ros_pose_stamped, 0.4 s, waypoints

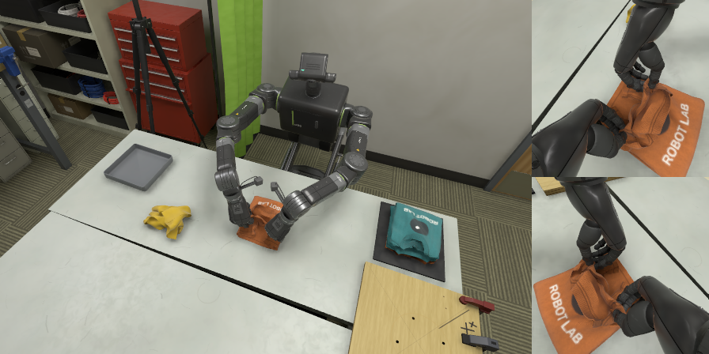R 664 -49 54, -53 1 -85, 75 48 -46, 1, tips 17 43 121, 21 60 125, 4 58 125, -13 56 122, -28 58 110. L 666 71 54, -53 1 -85, -72 52 46, 0, tips 16 -46 121, 21 -60 126, 4 -55 124, -13 -54 122, -28 -56 110. Base. Camera 1294 264 1026, -63 -25 -73, -39 92 2
right_pose: {position: {x: 0.6637, y: -0.0490, z: 0.0538}, orientation: {x: -0.492, y: -0.826, z: 0.135, w: 0.240}}
right_gripper: {position: 0.0009}
right_thumb: {thumb_x: 0.0173, thumb_y: 0.0434, thumb_z: 0.1212}
right_index: {index_x: 0.0211, index_y: 0.0603, index_z: 0.1252}
right_middle: {middle_x: 0.0041, middle_y: 0.0582, middle_z: 0.1247}
right_ring: {ring_x: -0.0126, ring_y: 0.0556, ring_z: 0.1218}
right_little: {little_x: -0.0281, little_y: 0.0575, little_z: 0.1098}
left_pose: {position: {x: 0.6658, y: 0.0710, z: 0.0537}, orientation: {x: 0.472, y: -0.837, z: -0.141, w: 0.237}}
left_gripper: {position: 0.0000}
left_thumb: {thumb_x: 0.0162, thumb_y: -0.0459, thumb_z: 0.1210}
left_index: {index_x: 0.0206, index_y: -0.0598, index_z: 0.1258}
left_middle: {middle_x: 0.0043, middle_y: -0.0553, middle_z: 0.1242}
left_ring: {ring_x: -0.0125, ring_y: -0.0540, ring_z: 0.1221}
left_little: {little_x: -0.0284, little_y: -0.0559, little_z: 0.1098}
base: {forward: 0.0000, left: 0.0000, turn_left: 0.000}

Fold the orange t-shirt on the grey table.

right_pose: {position: {x: 0.6642, y: -0.0483, z: 0.0546}, orientation: {x: -0.492, y: -0.827, z: 0.132, w: 0.238}}
right_gripper: {position: 0.0333}
right_thumb: {thumb_x: 0.0147, thumb_y: 0.0231, thumb_z: 0.1244}
right_index: {index_x: 0.0209, index_y: 0.0699, index_z: 0.1251}
right_middle: {middle_x: 0.0041, middle_y: 0.0692, middle_z: 0.1247}
right_ring: {ring_x: -0.0126, ring_y: 0.0696, ring_z: 0.1218}
right_little: {little_x: -0.0273, little_y: 0.0717, little_z: 0.1088}
left_pose: {position: {x: 0.6666, y: 0.0700, z: 0.0538}, orientation: {x: 0.472, y: -0.838, z: -0.138, w: 0.235}}
left_gripper: {position: 0.0329}
left_thumb: {thumb_x: 0.0154, thumb_y: -0.0235, thumb_z: 0.1245}
left_index: {index_x: 0.0206, index_y: -0.0698, index_z: 0.1258}
left_middle: {middle_x: 0.0044, middle_y: -0.0694, middle_z: 0.1248}
left_ring: {ring_x: -0.0125, ring_y: -0.0700, ring_z: 0.1218}
left_little: {little_x: -0.0272, little_y: -0.0722, little_z: 0.1094}
base: {forward: -0.0001, left: 0.0000, turn_left: 0.000}
